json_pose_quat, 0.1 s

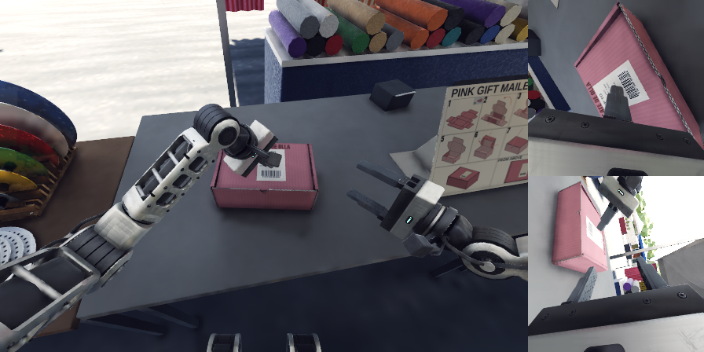R 385 -193 179, 73 68 -10, 11 3 99, 70. L 488 -15 126, 37 -45 -81, -49 65 -58, 0. Base. Head 0 50. Camera 117 0 516, 64 0 -77, 0 -100 0
{"right": {"position": [0.385, -0.193, 0.179], "rotation": [0.250, 0.315, 0.672, 0.622], "gripper": 0.070}, "left": {"position": [0.488, -0.015, 0.126], "rotation": [0.108, -0.307, 0.901, -0.288], "gripper": 0.000}, "base": [0.000, 0.000, 0.000], "head": [0.001, 0.874]}

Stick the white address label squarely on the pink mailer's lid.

{"left": {"position": [0.473, -0.015, 0.117], "rotation": [0.107, -0.307, 0.901, -0.287]}}
